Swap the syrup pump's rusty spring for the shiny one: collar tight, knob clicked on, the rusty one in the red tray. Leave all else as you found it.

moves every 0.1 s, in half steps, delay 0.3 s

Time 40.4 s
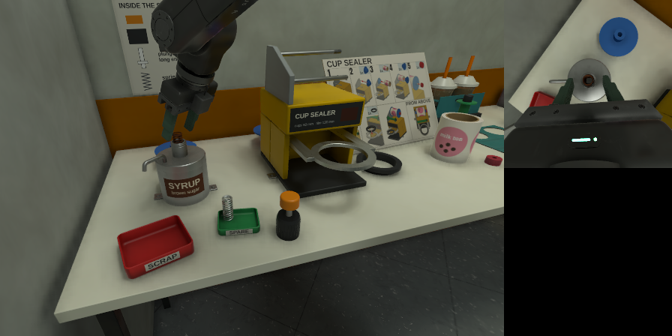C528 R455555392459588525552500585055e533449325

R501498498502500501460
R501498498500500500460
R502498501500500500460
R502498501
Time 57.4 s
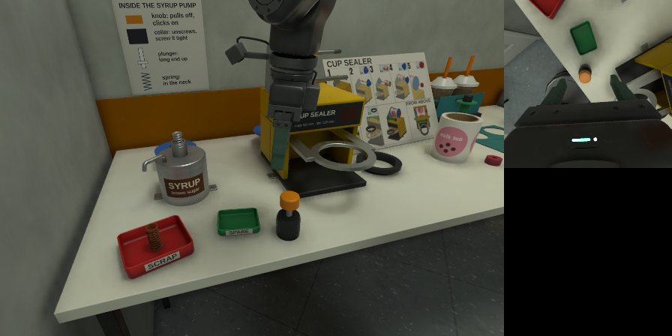C528 R511556356494600503515498599085e555428311

R503510499
hold
hold
R501500498
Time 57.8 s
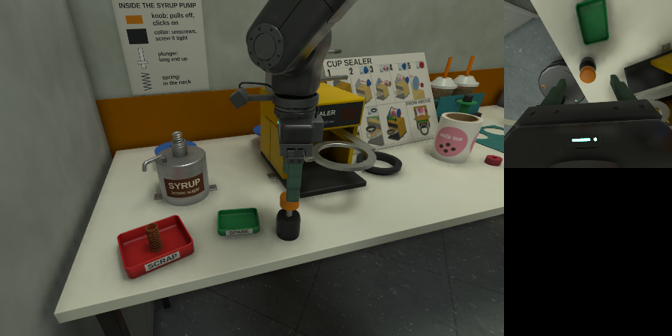C528 R513566355500600500502500600085e549432315

hold
hold
hold
R501516498
R501536498
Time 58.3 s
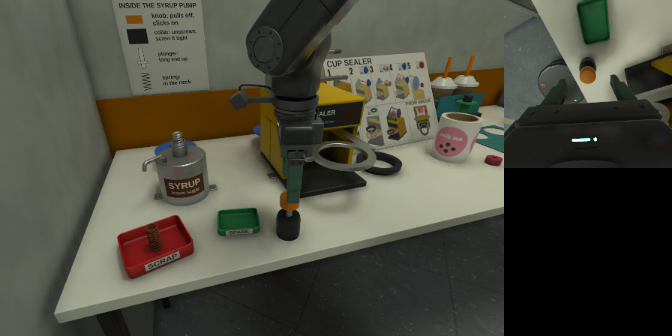C528 R513566355500600500502500600085e549432315

R501550498
R503558499
R503562499
R501560498
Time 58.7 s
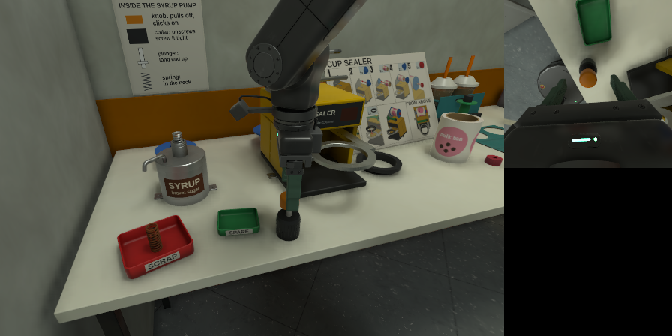C528 R513574355500600500502500600085e544436317

R501550498
R501538498
R503520499
hold
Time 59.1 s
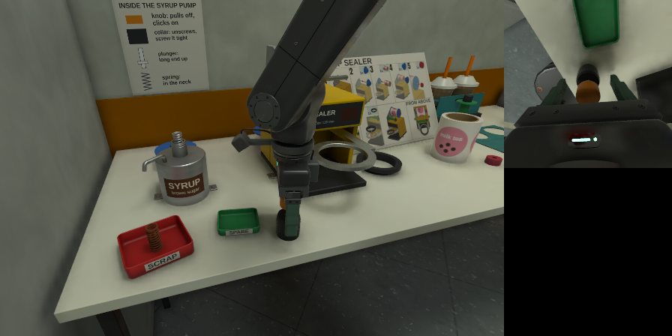C528 R513587355500600500502500600085e536444322

hold
R500498500500500500460
R500498500500500500460
R500498500500500500460
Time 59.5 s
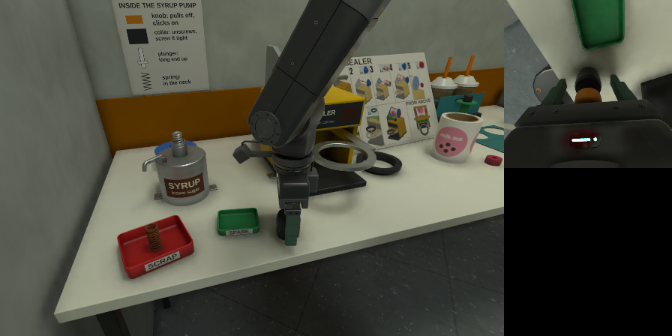C528 R514590355500600500502500600085e535446323

R501498498500500500460
hold
hold
hold
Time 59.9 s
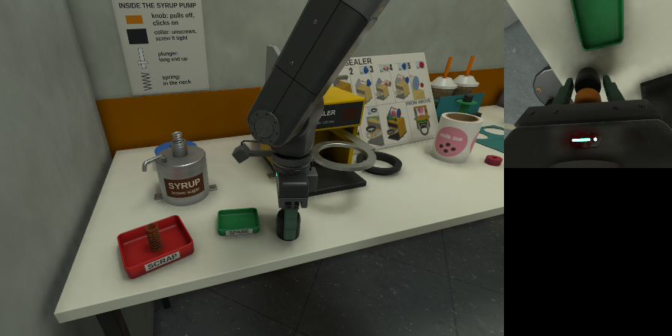C528 R513589355500600500502500600046e535446323

R503500499500500500492
hold
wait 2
R501480498
R501458498500496500500
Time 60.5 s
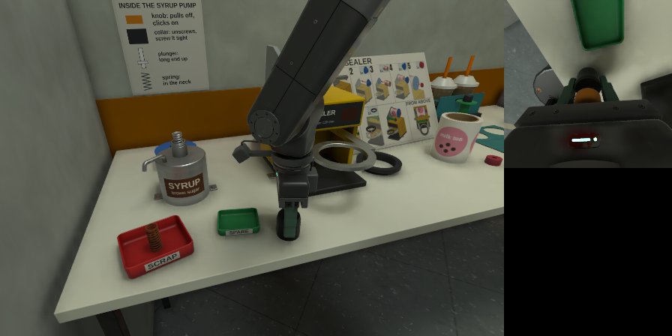C528 R513589355500600500502500600044e535446323

R501432498500484500500
R502412501500470500500
R502400501500464500500
R500394500500464500500
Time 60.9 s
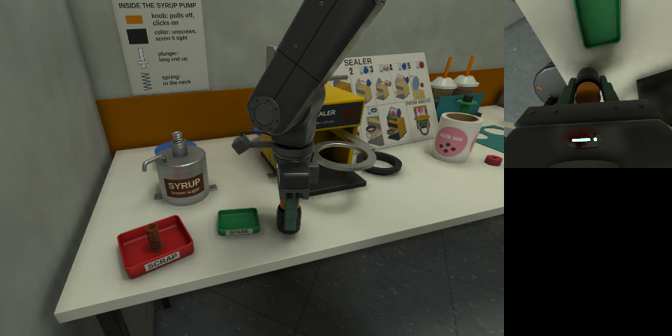C528 R513581355500600500497500600044e540440320

R496392502500464500500
R488396507500462500500
R469406520500462500500
R449420533500464500500
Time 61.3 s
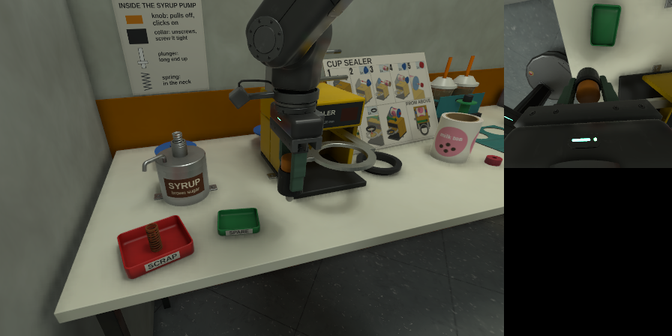C528 R513558355500600500470500595044e554429312

R432440543500464500500
R420458550500462500500
R415474554500464500500
R412484554502464501500
